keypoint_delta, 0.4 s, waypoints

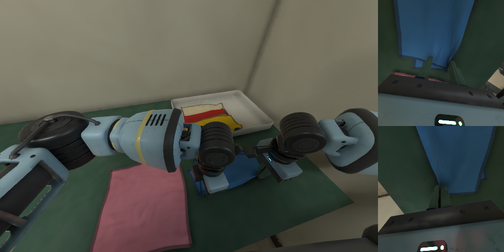R 244 420 192, -1 100 1, -25 -1 97, 2. L 55 419 158, 0 100 0, 26 0 -96, 40. Base. Head -5 45. Camera 442, 0 71 71, 100 0 0

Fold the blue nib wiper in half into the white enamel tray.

R500500501499500504501500495 L500510500501499500501499500 B500500500
